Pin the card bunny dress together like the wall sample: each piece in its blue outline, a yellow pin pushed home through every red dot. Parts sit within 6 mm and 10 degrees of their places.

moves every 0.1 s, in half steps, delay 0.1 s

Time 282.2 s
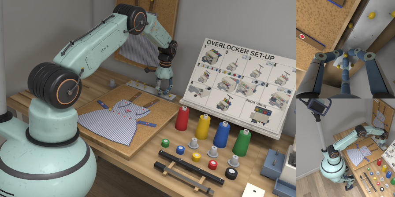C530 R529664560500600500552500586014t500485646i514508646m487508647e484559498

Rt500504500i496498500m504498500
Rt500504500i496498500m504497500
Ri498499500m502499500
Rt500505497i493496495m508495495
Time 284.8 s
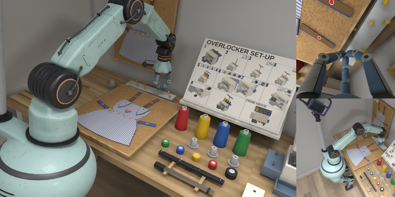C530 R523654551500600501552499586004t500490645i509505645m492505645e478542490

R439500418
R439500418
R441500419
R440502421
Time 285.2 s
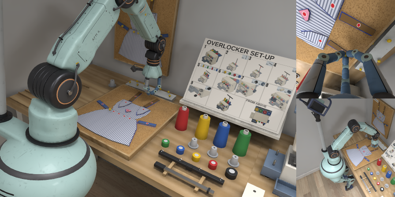C530 R510654533501600501552499586004t500490645i509505645m492505645e471529481

R440502421500500500500
R441500419
R441500419
R441502422m519491488
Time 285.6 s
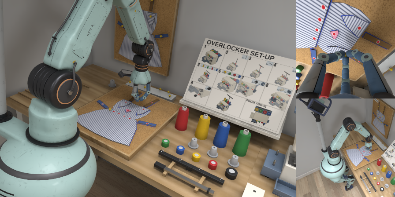C530 R497654516501600502552498586004t500490645i509505645m492505645e465520472

R445502424
R457500441
R471500460
R485500481
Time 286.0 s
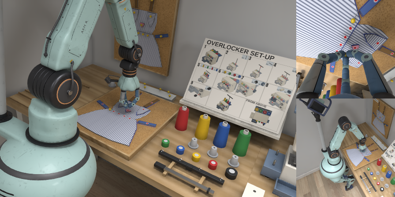C530 R486654501501600501552498586004t500490645i509505646m492505646e460515466

hold
R500500500i482487486m518490487
hold
hold
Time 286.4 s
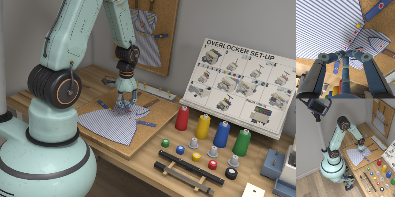C530 R485654500501600501552499586004t500490645i509505646m492505646e460515466

R500510500
R500518497
R500520497
R500514500
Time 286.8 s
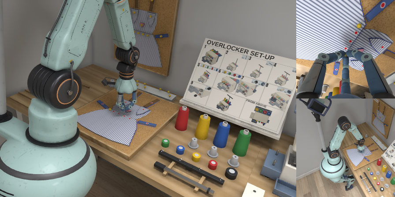C530 R485657499500600501552499586004t500490645i509505645m492505645e461517468

R500508500
R500504500
hold
hold
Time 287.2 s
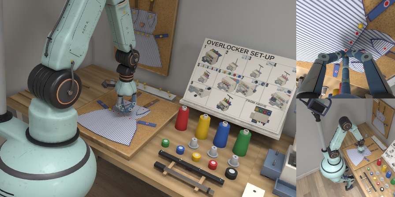C530 R485659499500600501552499586004t500490645i509505645m492505645e462517469

hold
R500506500
R500510500
R500510500
R500510500i481489487m517490488
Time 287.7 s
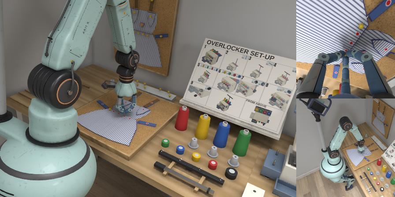C530 R485660499501600501552499586004t500490645i509504645m492505645e463518470

R500512500
R499512502
R499512502
R500510500i482490488m517490488
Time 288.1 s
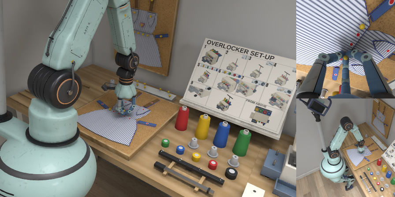C530 R485663499500600501552499586000t500493644i505503643m497502643e464520472

R502506501i486491490m513492491
Rt500509495i488493491m512494492
R500500500t500511493i485491489m514493490
Rt500500503i501500503m498502504
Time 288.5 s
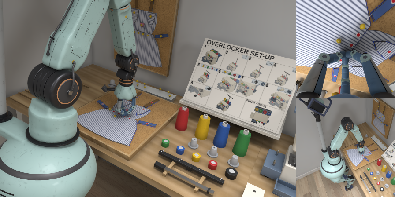C530 R485663500501600501552499586000t500492644i505504644m496501643e465520472

hold
Rt500502501i499499502m500501503
Ri498499499m501500500
Rt500510495i489493493m510494494
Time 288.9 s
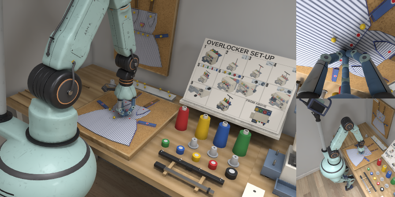C530 R485663499501600501552499586000t500491647i508504647m494503647e465520472

Rt500508496i490494494m508495495
Rt500505498i495497497m504498498
R500496500t500504498
R502480501t500500499i499500499m500500499
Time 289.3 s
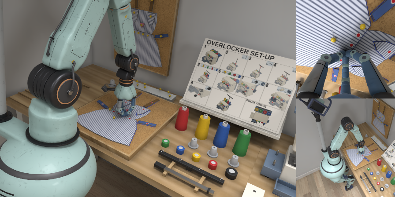C530 R485663500501600501552499586000t500492647i507504647m494503646e464520472

R508466509t500494499i505503500m494504500
R531470532t500490499i509505500m490506500
R557480554t500491500i508505500
R570492567
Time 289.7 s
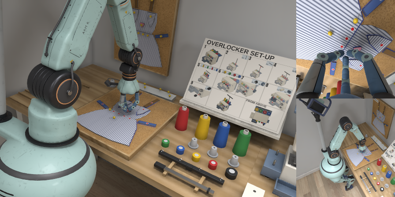C530 R491657506501600501552499586015t500484646i513507646m487508646e464519471

R570498569
R572498571500500500500
R572498571
R570498569
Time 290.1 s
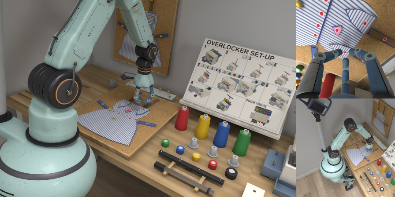C530 R507656521500600500552500586021t500482647i516509647m484509646e472527478

R572498571
R572498571
R572498571
R570498569500500500500
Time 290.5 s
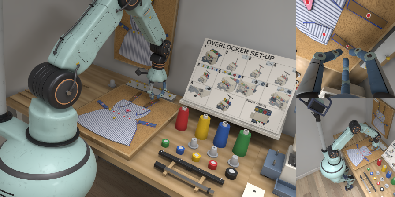C530 R522656537500600500552500586021t500482647i516509647m484509646e479538485

R568500565
R564504562
R555508553
R544508541
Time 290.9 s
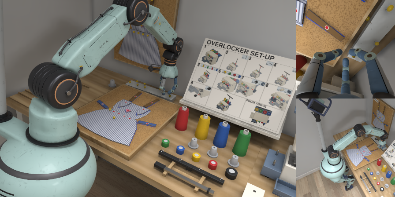C530 R536656550499600499552501586021t500482647i516509647m484509646e487552492

R531508532
R515504517
hold
hold
